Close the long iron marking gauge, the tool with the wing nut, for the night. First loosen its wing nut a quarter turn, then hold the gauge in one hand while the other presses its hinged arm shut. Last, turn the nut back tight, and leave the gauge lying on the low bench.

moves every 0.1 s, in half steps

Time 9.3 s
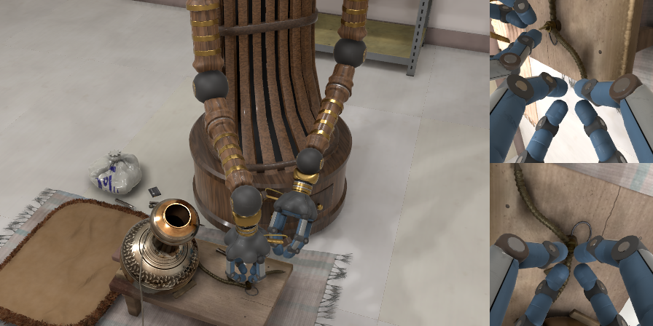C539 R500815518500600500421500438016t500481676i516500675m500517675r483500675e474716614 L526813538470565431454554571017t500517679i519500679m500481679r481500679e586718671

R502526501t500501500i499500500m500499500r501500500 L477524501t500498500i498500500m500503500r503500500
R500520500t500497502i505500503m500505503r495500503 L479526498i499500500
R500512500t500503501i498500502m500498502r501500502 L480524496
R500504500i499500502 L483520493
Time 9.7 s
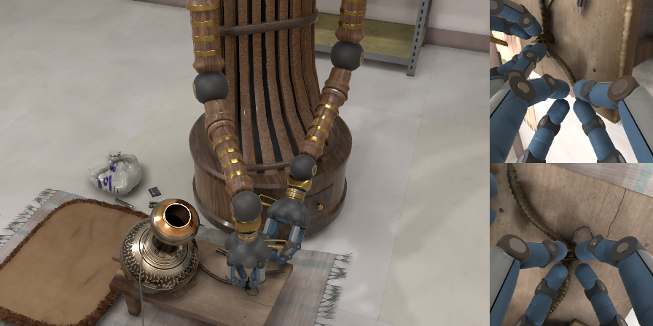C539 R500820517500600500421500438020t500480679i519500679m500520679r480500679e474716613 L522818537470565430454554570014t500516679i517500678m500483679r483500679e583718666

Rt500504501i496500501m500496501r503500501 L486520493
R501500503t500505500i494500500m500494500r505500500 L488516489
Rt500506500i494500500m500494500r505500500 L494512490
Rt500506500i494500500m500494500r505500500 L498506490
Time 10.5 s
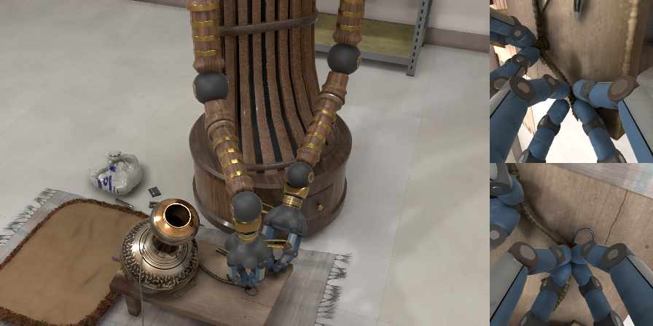C539 R501820518500600500423500436005t500488679i512499678m499512679r488501678e474716613 L520822534470566431454553571014t500516679i516500678m500483679r483501679e579717659

R500498500500462500500t500514491i480501487m502479486r519499487
R500498500500438500500i481502488r518498488
R499498502499420502500m503480487r516497489
R499498502499412502500t500516490i479502486m504477485r519497487 Lr500499500
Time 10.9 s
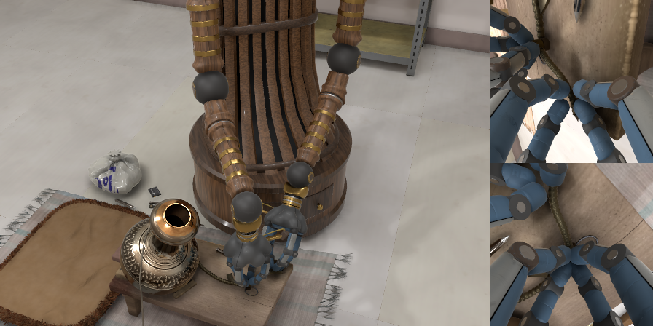C539 R500820518500600500465500407005t500488678i511499678m498512679r488501677e474716613 L520822534470566431454553571014t500516679i516500678m500483679r483501679e579717659

R500498500500408500500t500517489i476502484m503475483r522497485 Lr500499500
R500498500500408500500t500519488i473502481m503472480r524497483 Lr500498499
R500496500500410500500m504472481
R500496500500414500500i474502482
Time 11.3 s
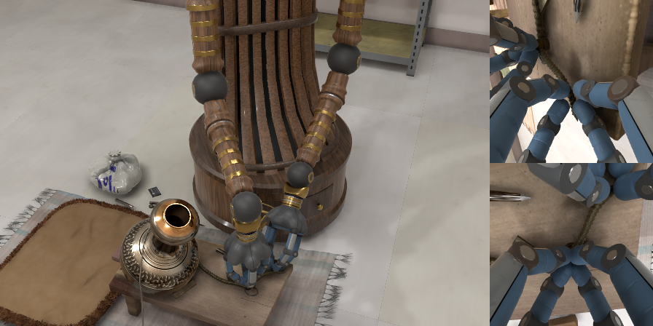C539 R500820518500600500533500406004t500488678i511499678m498511678r489501677e474716612 L520822534470566431454553571014t500516679i516500678m500483679r483500678e579717659

R502498501500420500500r524496484
R502498501500440500500
R500498500500462500500t500515491i480502487m504478486r518497488
R499496502500480500500t500505497i493501496m502493496r506499496
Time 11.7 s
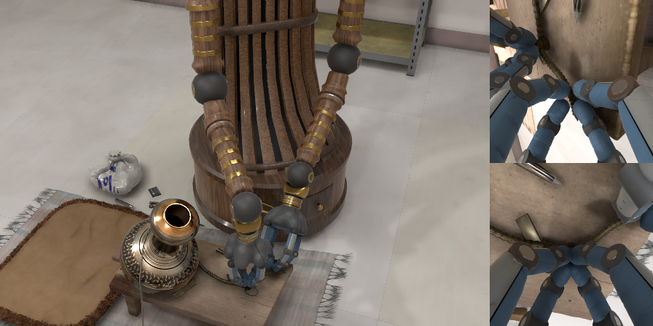C539 R500820518500600500568500426005t500488678i511499678m498512679r489501677e473715612 L520822534470566431454553571014t500516679i516500678m500483679r483500678e579717659

R499494502t500499500i501500500m501501500r499500500
Ri502500500m501501500r499500500
R502494501499502502500t500499499m501501499r499500499 Lr501500501
R500484500501508503500t500498499i502500499m501501499r499500499
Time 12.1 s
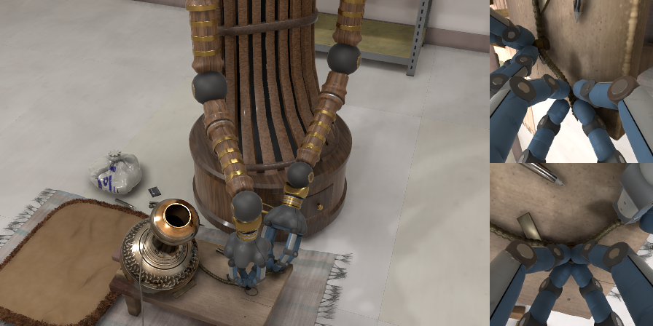C539 R500819518500600500567500426010t500486678i513499678m498515679r486501677e473716613 L520822534470566431454553571014t500516679i516500678m500483679r483500679e579717659

R497476501503514504500t500494500i507500500m501506499r495500500
R486480504503520506500t500490501i511500501m501510500r490500501
R474490507505526507500r491499502
R464500508505524507500
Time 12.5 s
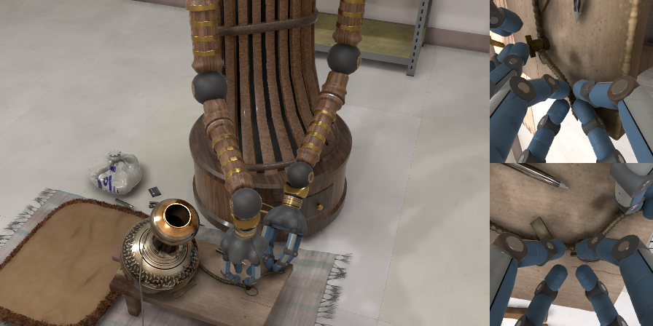C539 R496816519496600504554506416028t500476679i523499679m499523679r478501678e473716613 L520822534470566431454554571014t500516679i516500678m500483679r484500679e579717659

R459508510503516506500i503501500r497499501
R465510511503510504500m501501500 Lr500500499
R478508507502506501500
R489502503
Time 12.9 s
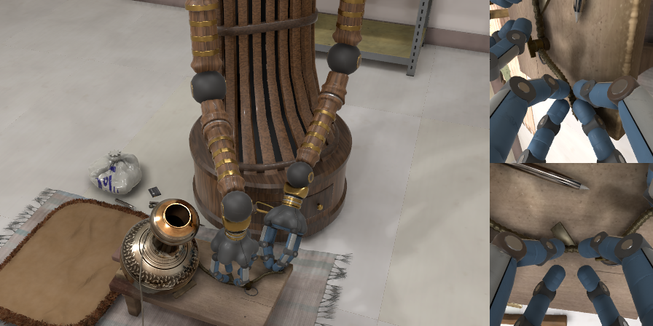C539 R489818521494600506548508413030t500476679i524500679m500525679r476500679e472716613 L520822534470565431454554571014t500516679i516500678m500483679r484500678e579717659

hold
R500498500
hold
R500498500
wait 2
R499496502 L501498503
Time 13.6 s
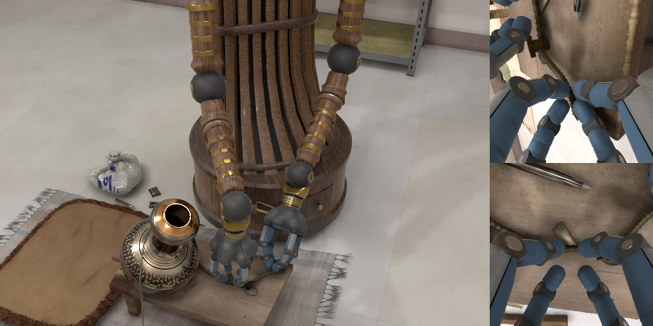C539 R489818520494600506548508413030t500476679i524500679m500525679r476500679e472716613 L520822534470565431454554571014t500516679i516500678m500483679r484500678e579717659

hold
R500498500
L500498500
hold
R500502500500502500500
R500512500
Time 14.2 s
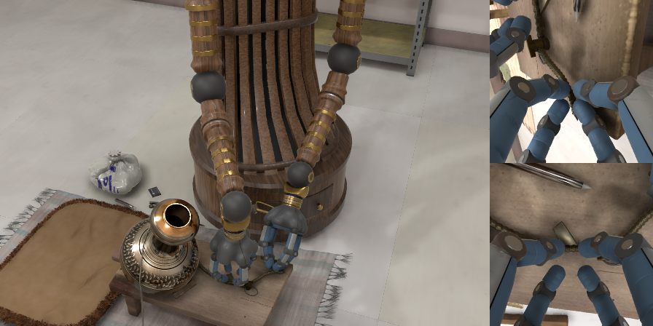C539 R489818520494600506547508412030t500476679i524500679m500525679r476500679e472716613 L520822534470565431454554571014t500516679i516500678m500483679r484500678e579717659

R499520502499502502500
R499522502
R499520502t500505500i495500500m500495500r505500500
R500514500
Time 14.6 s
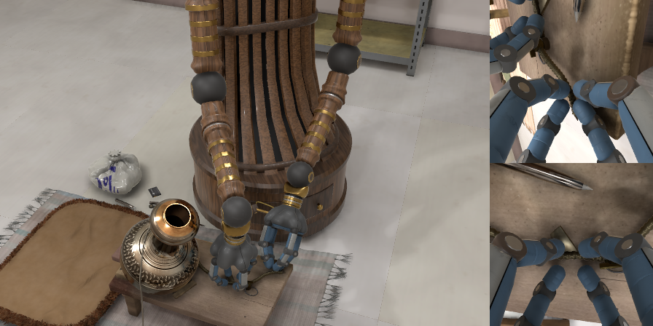C539 R489823520493600506547509412028t500477679i524500679m500524679r476500679e473715611 L520822534470565431454554571014t500516679i516500678m500483679r484500678e579717659

R500508500t500505500i495500500m500495500r505500500
Rt500505500i495500500m500495500r506500500
R502500501t500505500i495500500m500495500r506500500
Rt500505500i495500500m500494500r506500500
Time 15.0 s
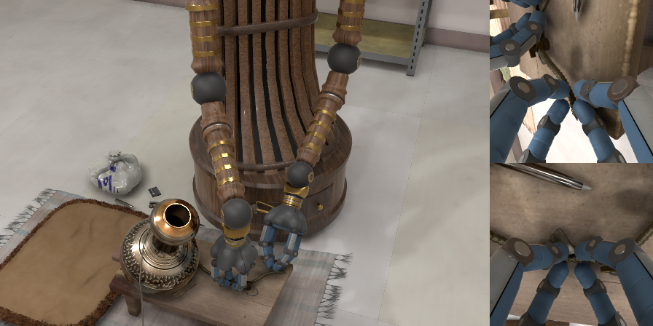C539 R489824520493600506547509412016t500483679i518500679m500519680r483500680e473715610 L520822534470565431454554571014t500516679i516500678m500483679r484500678e579717659

Rt500505500i497500500m500500499r501500499
R499504502t500505500i500500499
Rt500505500
R499508502t500506500
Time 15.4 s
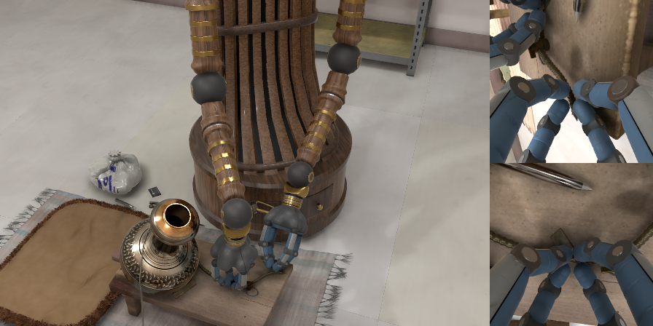C539 R489824520493600506547509412011t500489679i516500679m499519679r484501679e473715610 L520822534470565431454554571014t500516679i516500678m500483679r484500678e579717659

R499510502t500503500i499500500m501499500r501499500
R502514501t500511492i483500490m501482490r517499490
R502516501498502499500t500521484i468500478m500467478r533498477 L503498495
R501514503t500528477i460500467m501459467r542498465 L507498486
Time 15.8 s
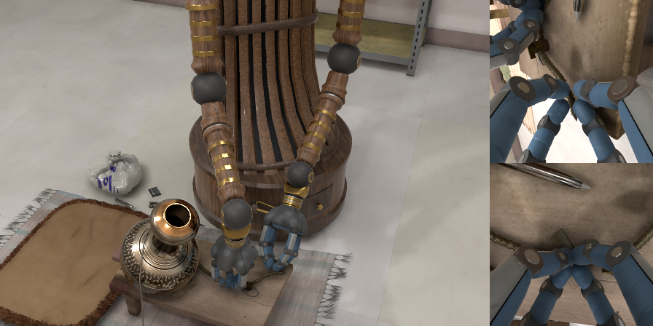C539 R489824520493600506546509412003t500492678i513500676m498514677r486503678e473715610 L520822534470565431454554571014t500516679i516500678m500483679r484500678e579717659

Rt500528478i462500469m502463470r540497467 L511498474
L515498467
L514496465r499499501
L513498466
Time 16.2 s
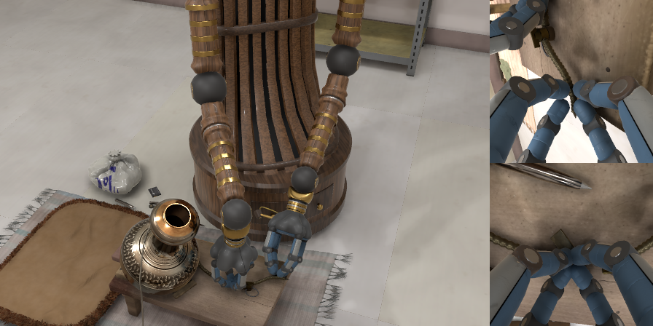C539 R489824520493600506546508411002t500492677i512499676m497513676r487504677e473715610 L523822527470565431454554571014t500516679i516500678m500483679r483501679e578717654

L510498464
L509500466
L504498466
L503498472
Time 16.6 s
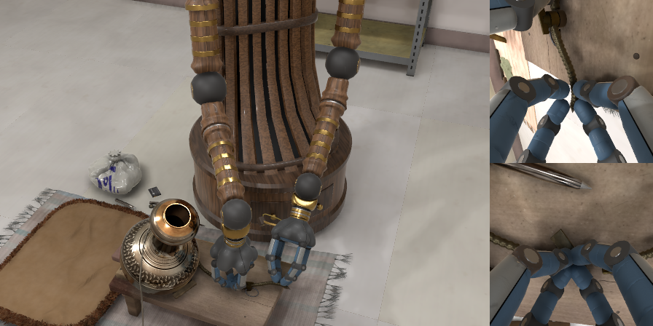C539 R489824520493600506546508411002t500492677i512499676m497513676r487504677e473715610 L525822519470565431454554571014t500516679i516500678m500483679r482500679e576715647

L503496481r501499500
L501498489
L499498493
Lr500500499
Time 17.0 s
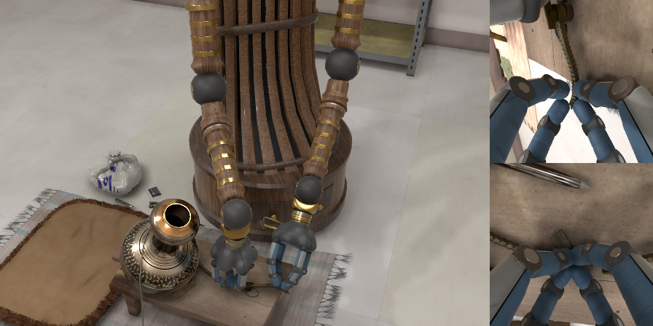C539 R489824520493600506546508411002t500492677i512499676m497514676r487504677e473715610 L525822516470566431454554571014t500517679i516500678m500483679r483500679e576715644

R500512504500498500500
Lt500500499
hold
R500510504 L502498508502500501500t500502499i502500500m500498499r498500500
R499504502 L508494523504502500500
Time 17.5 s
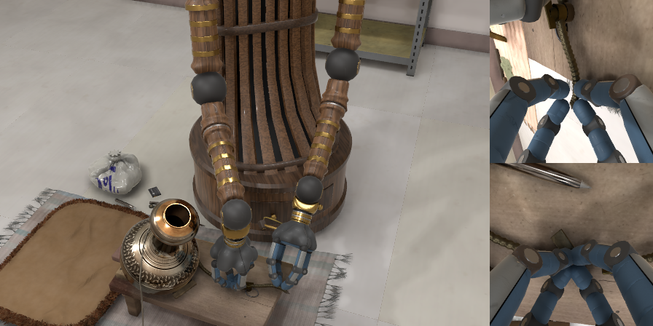C539 R489824520494600506546508411002t500492677i512499676m497514676r487504677e473715610 L525822517470566431454553571015t500518678i517500678m500483679r483500678e576715644

R500502504500504500500 L514490546506504501500m500498500
R500500509500514500500 L515484569510508503500
R500498513500522500500 L510480587512512502500t500500501
R501498514499526502500 L500478593514512503500
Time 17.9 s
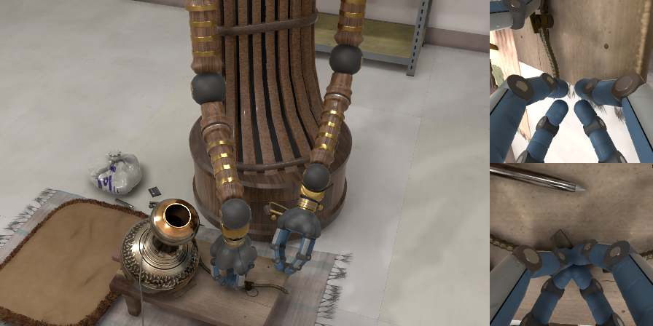C539 R489824521495600507537508407002t500492677i512499676m497513676r487504677e473715611 L528819531465571438458547577019t500519678i518500678m500481679r481500678e581718660

R501498514499526502500 L487480593516512504500
R502500513500522500500 L468482590518514505500
R501498507500516500500t500524482i467501473m503467474r535496472 L450484582516514504500
R500496504t500509492i483501488m503483488r518496487 L434488569516514504500
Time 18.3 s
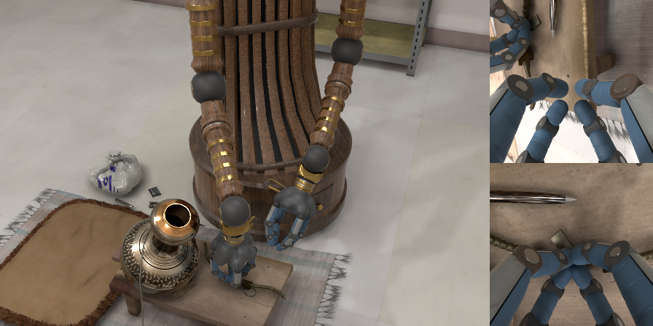C539 R489824524496600508521508403002t500492677i512499676m498513676r487504677e472716613 L521815551458577451464536586019t500519679i518500678m500481679r481500678e584718674

Rt500490499i505501499m502503499r497496498 L419492554516514504500
R500496500500500500500t500484502i513502503m502512503r488496502 L410492541513512505500
R501490498498498499500r486497503 L405494529511510506500
R504478497496494498500i509502503r488499503 L402498518509508505500
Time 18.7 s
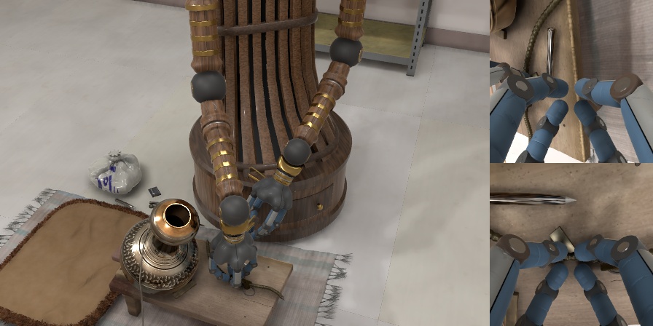C539 R489823524496600507521508402024t500478679i521500678m499521678r478500678e472716614 L502813561452579463471526592018t500519679i518500678m500481679r481500678e583718671

R509468496496488498500i504500501r496500501 L400498508507508504500
R521462491496482495500t500499500i501500500 L404500501506506506500
R533466484494480494500r502500500 L412500494504506505500
R541476479493482496500 L423500491503504504500
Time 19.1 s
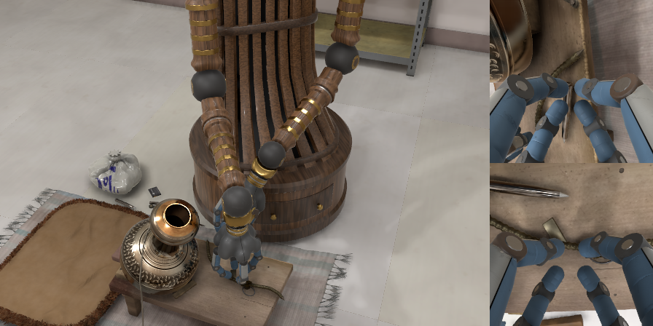C539 R494816521498600503533503406030t500475679i525500679m499525679r474500679e472716617 L480814562448580469475521595018t500519679i518500678m500481679r481500678e577717658

R538484479495486497500 L441502491503502504500
R528490485497490496500 L460500495501502503500
R518496491 L480498496
hold
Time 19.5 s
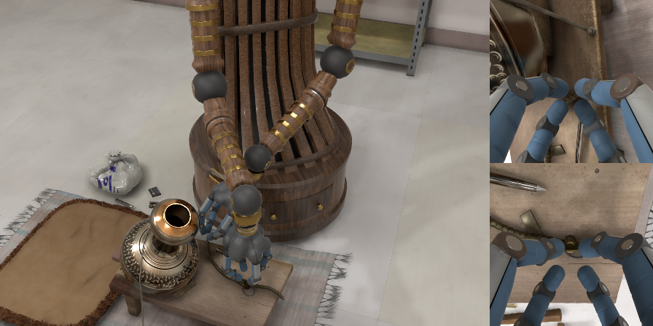C539 R500814518500600500540500408030t500475679i525500679m499525679r475500679e473716614 L471814560447579470476519595018t500519679i518500678m500481679r481500678e573716651

hold
L500498500
hold
R499502502500502500500t500502499i498500499m501498499r503500499 L500502500
R495508504500506500500t500506497i491500496m501491496r509500496 L501506503
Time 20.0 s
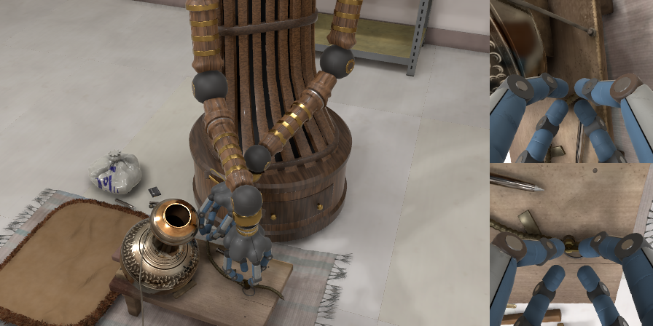C539 R500814518500600501539500408030t500476679i524500679m500525679r476500679e473716614 L470815560446579470476519595018t500519679i518500678m500481679r481500678e572716651

R494514503500508500500t500502499i497500499m500497499r503500499 L500512504
R495518504497506501500t500505497i492500496m500492496r508500496 L500516504
R498518504497504501500t500501502i500500502m500500502r500500502 L499518502
R499514502500502500500i500500502m500500502r500500502 L498518504
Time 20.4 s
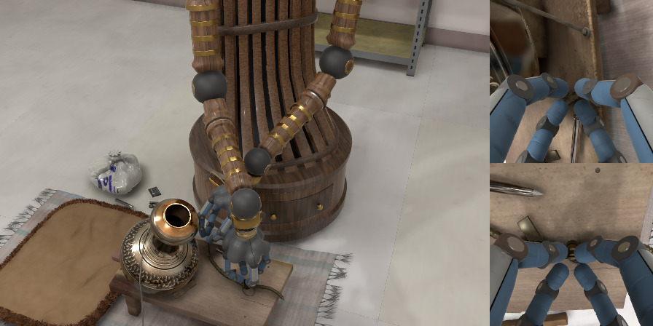C539 R499818519500600500535500406017t500481677i517500676m500518676r483500676e473716614 L470818561446579470476519595018t500519679i518500678m500481679r481500678e572715649

R500506500t500501502i501500503m500501503r499500503 L496516503
R500502500t500504500i497500501m500497501r503500501 L495514502
Rt500505500i496500500m500496500r505500500 L496508500
Rt500505500i495500500m500495500r505500500 L497506501
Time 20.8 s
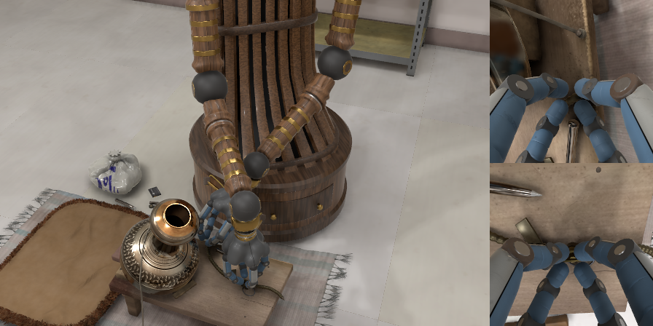C539 R499820518500600500535500406014t500484679i517500679m500517679r483500679e473716614 L469822561446579470476519595018t500519679i518500678m500481679r481500678e570715647

Rt500505500i495500500m500495500r501500500 L497502501
Rt500505500i499500500m500495500
R500500500t500501499i497500498m500498498r504500498
Rt500509494i486500491m500486491r516500491
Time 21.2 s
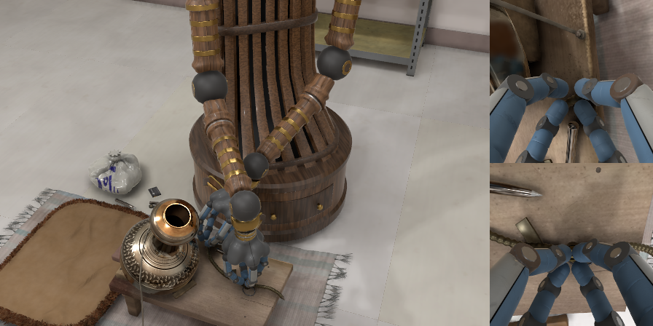C539 R499820518500600500535500406008t500487680i515500679m500514680r484500680e473716614 L469822561446579470476519595018t500519679i518500678m500481679r481500678e570715646

R500500500500508500500t500517489i475500484m500476483r527500483
R500498500500524500500t500521485i470501479m501470479r531499478
R502498501500546500500i472502481m501472481r529498480
R502498501500568500500t500514491i480502488m501480488r521498487
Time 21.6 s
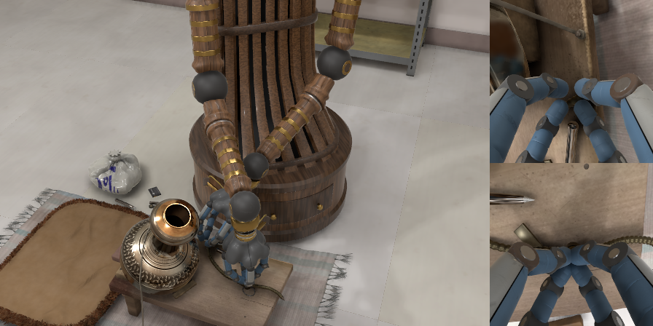C539 R499820518500600500516500401001t500489677i511499677m500510677r488501677e473716613 L469822561446579470476519595018t500519679i518500678m500481679r481500679e570715646

R500498500500580500500t500510494i485502491m501485491r517497490
R499500502500586500500t500506497i491503495m501491495r511497494
R499500502499588502500t500503499i496503498m500496498r506497497
R500500500499588502500i496503498m500497498r505497497
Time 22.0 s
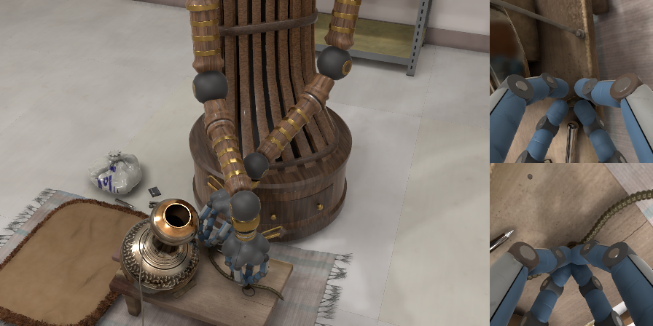C539 R499819518500600500453500412003t500488678i512499678m500511677r488501678e474716614 L469822561446579470476519595018t500519679i518500678m500481679r481500679e570715646

R500502500500588500500t500504498
R499502502500586500500i496504498m500495497
R501502503500578500500r506496497
R501502503500568500500
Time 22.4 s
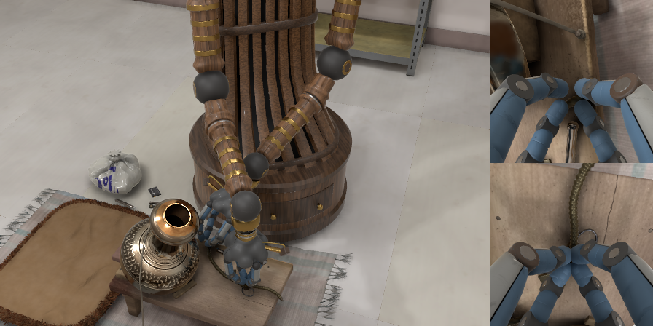C539 R499820518500600500409500458004t500488678i512499678m500511677r487501678e474716613 L469822561446579470476519595018t500519679i518500678m500481679r481500679e570715646

R499502502500554500500
R499502502500536500500
R501502503500518500500t500503498i495505498r506495497
R501502503500506500500r507494496
